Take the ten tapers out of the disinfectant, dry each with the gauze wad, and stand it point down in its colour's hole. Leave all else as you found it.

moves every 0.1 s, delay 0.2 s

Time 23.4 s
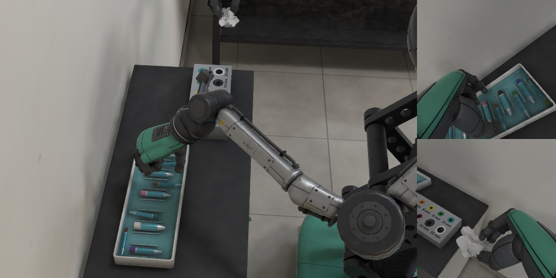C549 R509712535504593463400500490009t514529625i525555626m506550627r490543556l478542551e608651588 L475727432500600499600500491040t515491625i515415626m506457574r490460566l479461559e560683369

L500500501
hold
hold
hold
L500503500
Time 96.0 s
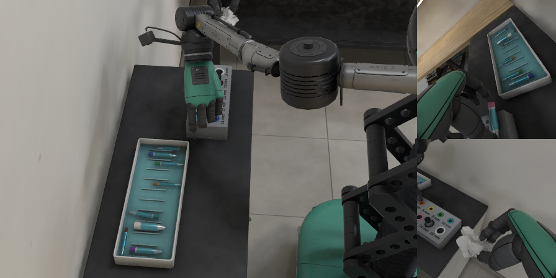C549 R508712535503593462400500490009t513529625i524554626m506550627r490543556l478542551e608650588 L493727460500600492488508599049t509515621i521445624m506457574r490460566l478461559e540659425

hold
hold
Lt499508496i499497500
hold
Lt498509496i499497500
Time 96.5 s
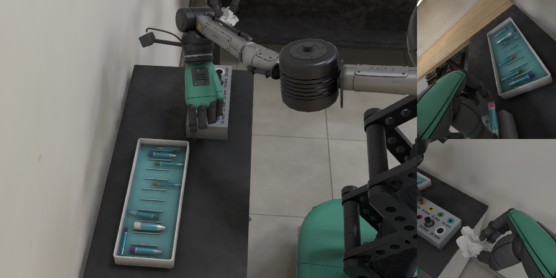C549 R508712535503593462400500490009t513529625i524554626m506550627r490543556l478542551e608650588 L493727460500600492488508599049t509515621i521445624m506457574r490460566l478461559e540660425

Lt499502499i500497500
Lt500496502i500497500
Li501496500
Lt501495502i501495501
hold
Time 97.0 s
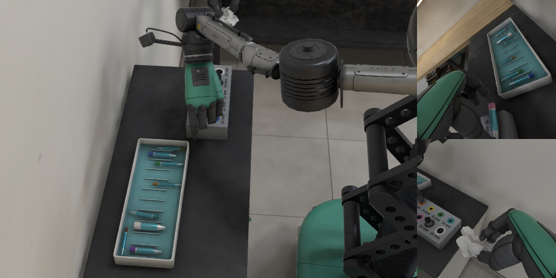C549 R508712535503593462400500490009t513529625i524554626m506550627r490543556l478542551e608650588 L493727460500600492488508599057t508521619i520440624m506457574r490460566l478461559e540660425

Lt500497501
Lt500498501
L500500500t500498501
hold
Lt499497501
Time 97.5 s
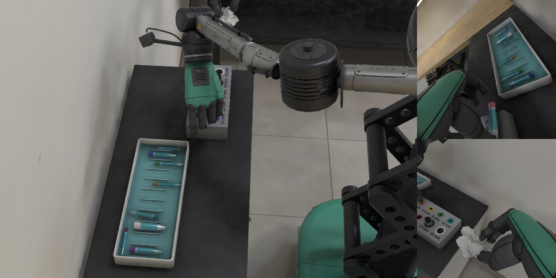C549 R508712535503593462400500490009t513529625i524554626m506550627r490543556l478542551e608650588 L493727460500600492488508599055t508516621i521436625m506457574r490460566l478461559e540660425

Lt497497500
hold
L500499500t499498501
L500498500t501498501
L500495500t500498501
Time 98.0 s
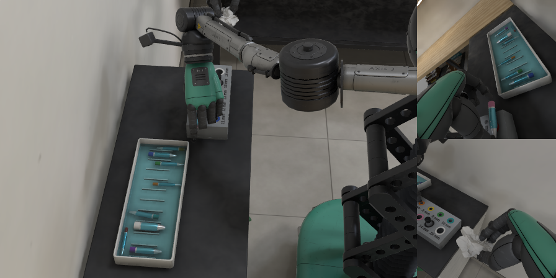C549 R508712535503593462400500490009t513529625i524554626m506550627r490543556l478542551e608650588 L493727460500600492488508599052t506513621i521436625m506457574r490460566l478461559e540660425

L500491500t499500500
L500486500t501503499
L501480499500501500500t502504499e495485496
R499499496 L501479497500506503500e494480484
R498499490502501500500 L502482492500515508500e492479469
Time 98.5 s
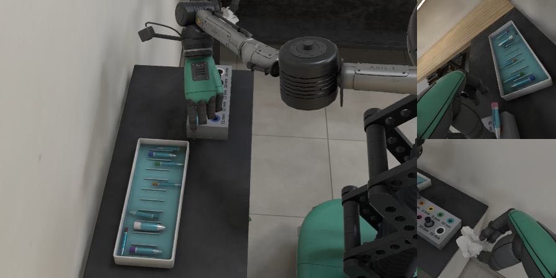C549 R508712535503593462400500490009t513529625i524554626m506550627r490543556l478542551e608650588 L493723460500600492488508599052t506514621i521436625m506457574r490460566l478461559e540659424

R495499478504502500500 L503489487502525512500t501500500e492480454
R492499465507503501500 L504493482504531514500t501500500e495480445
R490499454508503501500 L505496480505535515500e501481438
R488499449509504501500t503520494 L505497480507536516500e507482437
R487499447510505500500t503519495 L505498480510536515500e515485432
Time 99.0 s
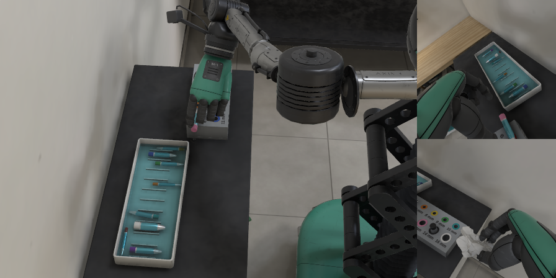C549 R506712525502595469400500493009t513529625i524554626m506550627r490543556l478542551e602650586 L493716454480598499524506597055t508516621i521436625m506457574r490460566l478461559e537648407

R487499447510505500500 L505499480512536513500e523490429
R487499447510505500500 L504500479513536512500e532495428
R488503447510505500500 L504505479514536510500e543511426
R487503448510504500500 L502506479515536508500e553519429
R488505451509504500500 L500508478516535506500e555516441
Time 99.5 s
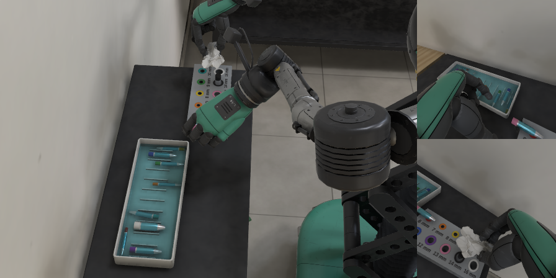C549 R500712498500599486400500501009t513528625i524554626m506550627r490543556l478542551e579650574 L495716445468588535577503563055t508516621i521436625m506457574r490460566l478461559e546642372

R490505458507503500500 L500508480516532505500e547509458
R493505470505503500500 L500507484513526503500
R496503483503502500500 L499505489509518502500
R499501494 L498502495505509501500
R500500499
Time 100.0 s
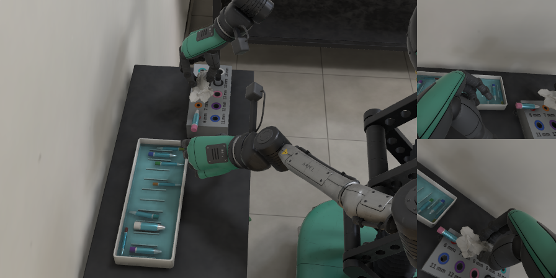C549 R494714478500600499400500507009t513528625i524554626m506550627r490543556l478542551e561651553 L497719438490573568599500514055t508516621i521436625m506457574r490460566l478461559e569648346

hold
hold
Lt506482504i495476501
Lt507486504i495472501
Lt505495502i495472500
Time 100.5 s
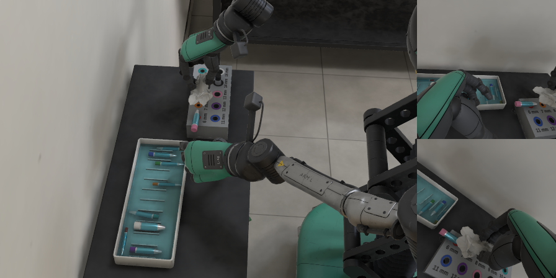C549 R494715477500600500400500508009t513528625i524554626m506550627r490543556l478542551e559651550 L496719437493571570600500509055t509515621i521435625m506457574r490460566l478461559e571649345

Lt502507499i497479497
Lt501508498i499487497
Lt500506499
hold
Li500499500
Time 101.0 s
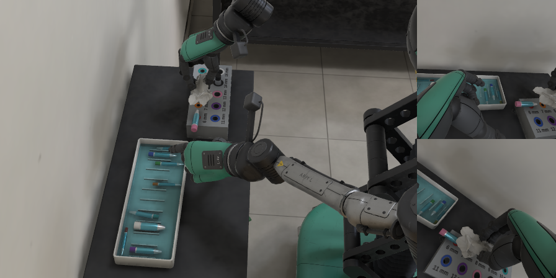C549 R494715477500600500400500508009t513528625i524554626m506550627r490543556l478542551e559651550 L496719437493571570600500509069t515510623i515396624m506457574r490460566l478461559e571649345

hold
hold
R499500490501500500500
R497500479501499500500
R496504472
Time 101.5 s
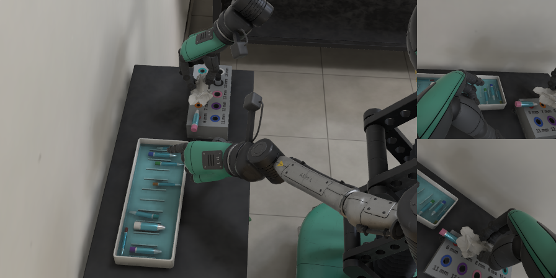C549 R494715477500600500400500508009t513528625i524554626m506550627r490543556l478542551e559651550 L496719437493571570600500509072t515513623i515394624m506457574r490460566l478461559e571649345

R496508473
R498511480
R499509488
R500506496
R500502499
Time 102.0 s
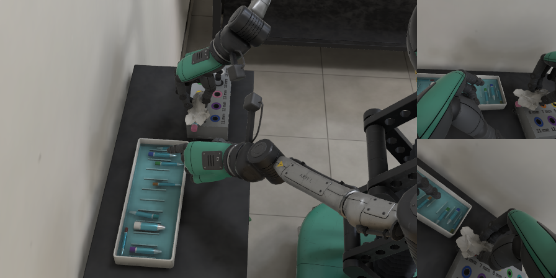C549 R493718465500600501400500507009t513528625i524554626m506550627r490543556l478542551e555653540 L496719437493571570600500509072t515513623i515394624m506457574r490460566l478461559e571649345

hold
hold
R500500500
R500501501
R500503501
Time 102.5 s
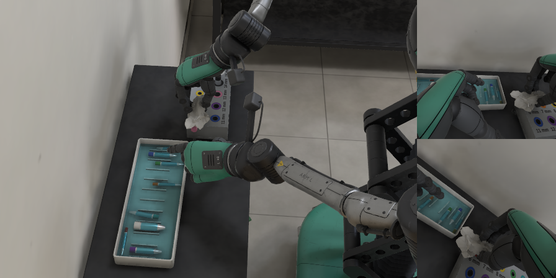C549 R492719464500600500400500507009t513528625i524554626m506550627r490543556l478542551e555654539 L496719437493571570600500509072t515513623i515394624m506457574r490460566l478461559e571649345

R500503501
R500503501
R500503501
R501504501
R501504500
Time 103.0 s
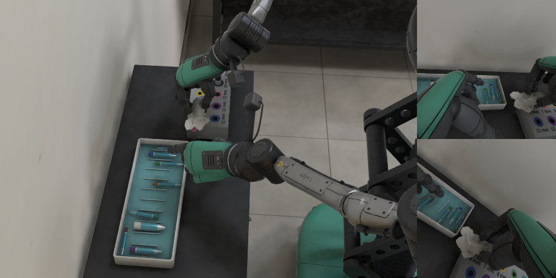C549 R492721465500600500400500507009t513528625i524554626m506550627r490543556l478542551e555654539 L496719437493571570600500509072t515513623i515394624m506457574r490460566l478461559e571649345

R501504500
R500503501
R500503501
R500503501
R501504500
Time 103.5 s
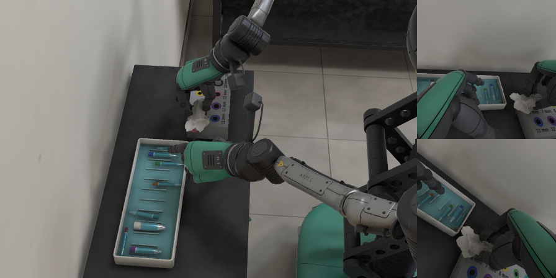C549 R492722465500600500400500507009t513528625i524554626m506550627r490543556l478542551e555655539 L496719437493571570600500509072t515513623i515394624m506457574r490460566l478461559e571649345

R501504500
R500504501
R500499500
Rt503521494
hold
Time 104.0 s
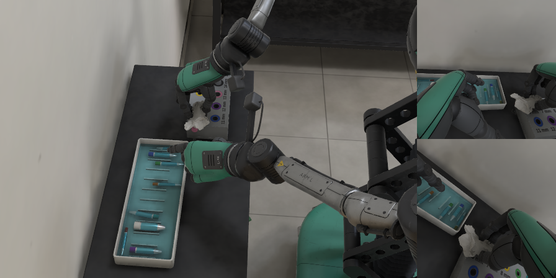C549 R493724466500600500400500507009t513528625i524554626m506550627r490543556l478542551e555656539 L496719437493571570600500509072t515513623i515394624m506457574r490460566l478461559e571649345

hold
hold
hold
R501501500t503519495m500490495
R502502500
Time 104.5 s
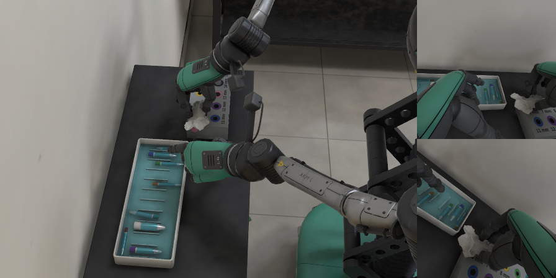C549 R493724465500600500400500507009t513528625i524554626m506550627r490543556l478542551e555655539 L496719437493571570600500509072t515513623i515394624m506457574r490460566l478461559e571649345

R505502500
R507501500
R509500500t503522493i498491496m497489494
R509500500t504525492i498489496m496488493
R508500500t504528490i497489495m496487492
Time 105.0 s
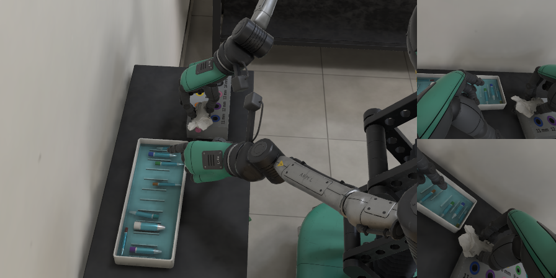C549 R495724465500600500400500507009t513528625i524554626m509550627r490543556l478542551e555656540 L496719437493571570600500509072t515513623i515394624m506457574r490460566l478461559e571649345

R508500500t503520494i498493497m497490495
R509500500t503519495
R509500500m497490495
R509501500
R508501500
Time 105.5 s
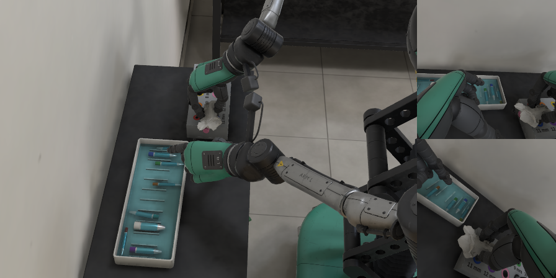C549 R499724465500600500400500507008t513528625i524553625m509550627r490543556l478542551e556655541 L496719437493571570600500509072t515513623i515394624m506457574r490460566l478461559e571649345

R508501500
R509501501t503517496i498494498m498491496r499500501
R509501501499500499500t504518495m498491495l501499501
R508500501t504520495i498493498m498490495r500499502
R505497500t504521494i498491497l501499501
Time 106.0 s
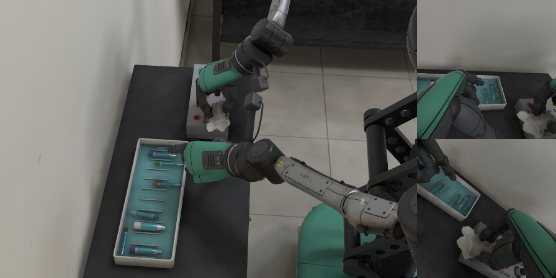C549 R504724465500600500400500507009t512527625i524554626m507550627r490543556l478542551e556655543 L496719437493571570600500509072t515513623i515394624m506457574r490460566l478461559e571649345

R502493500t503520495i498492497
R501492499r500501499l500501499
R501492500i498492497
R500490501
R500488504
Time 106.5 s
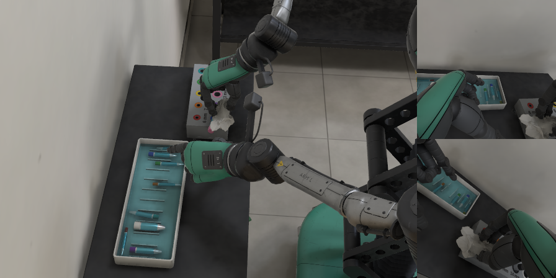C549 R506722465500600500400500507009t513528625i524554626m504550627r490543557l478542552e557655544 L496719437493571570600500509072t515513623i515394624m506457574r490460566l478461559e571649345

R500487512r500500499
R499488520
R499492525
R499497525
R500500516
